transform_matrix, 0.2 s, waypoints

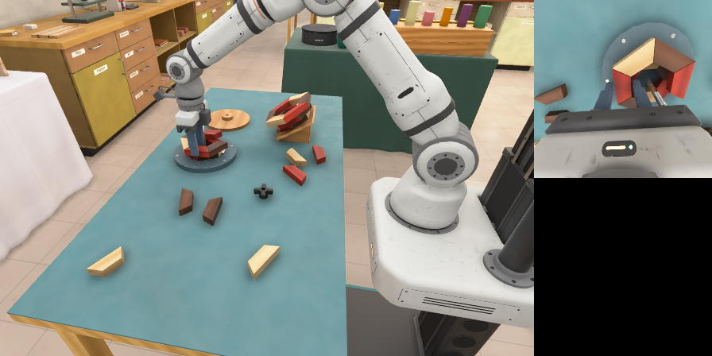R 652 -84 57, 0 0 -100, 1 -100 0, 36. Base. Camera 313 629 513, 16 -79 -59, -98 -19 0
matrix: 1.000 0.010 -0.003 0.652 0.010 -1.000 -0.004 -0.084 -0.003 0.004 -1.000 0.057; gripper: 0.036
base: 0.000 0.000 0.000

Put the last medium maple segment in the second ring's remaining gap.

matrix: 1.000 0.011 -0.003 0.652 0.011 -1.000 -0.004 -0.084 -0.003 0.004 -1.000 0.082
